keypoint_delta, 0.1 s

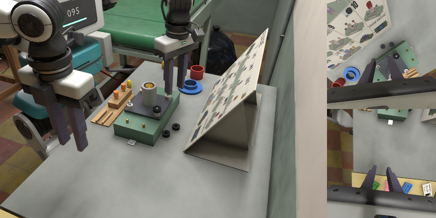R -184 390 394, 0 100 0, 92 0 -39, 35. L 42 430 673, 0 100 1, -75 0 -66, 40. Base. Camera 577, 1 61 79, 100 -2 0

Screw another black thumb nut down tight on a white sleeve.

R501500501499500499499500499 L491515478509500493494500507 B500500500
